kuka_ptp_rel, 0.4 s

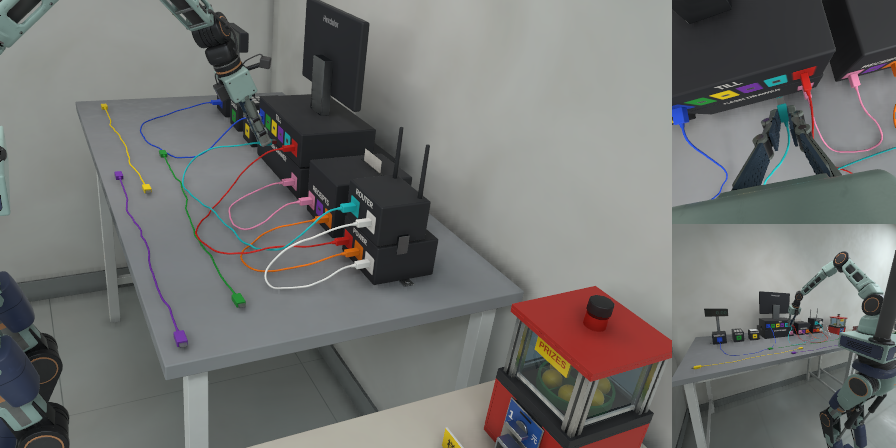R joints 4 41 28 96 -52 30 56, 658 144 992, 44 0 -90, 1 -100 1, 15. Torso joints 418. Base. Camera 156 -1297 1547, 40 79 -46, 91 -41 8

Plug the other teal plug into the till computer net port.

PTP_REL {A1 0.42, A2 1.70, A3 0.51, A4 -2.76, A5 1.05, A6 1.10, A7 -1.35}
GRIP(0.0)
